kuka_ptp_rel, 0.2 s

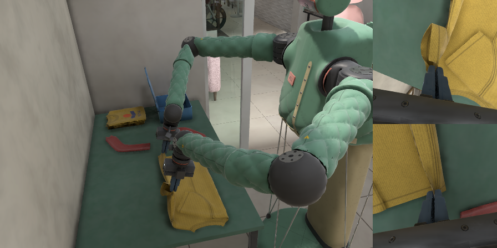R joints 85 49 -109 116 58 -66 -13, 714 -198 54, 29 0 -96, 96 0 29, 3. L joints 93 45 -111 118 65 -68 -11, 719 154 120, 29 0 -96, -96 1 -29, 3. Torso joints 706. Base. Camera 791 1054 923, -13 -85 -50, -98 19 -7

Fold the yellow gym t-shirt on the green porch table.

R: PTP_REL {A1 -0.74, A2 0.85, A3 -0.23, A4 2.39, A5 -5.54, A6 -0.13, A7 3.31}
R: GRIP(5.4)
L: PTP_REL {A1 -0.72, A2 1.50, A3 -0.46, A4 4.73, A5 -6.52, A6 -0.91, A7 4.91}
L: GRIP(5.6)
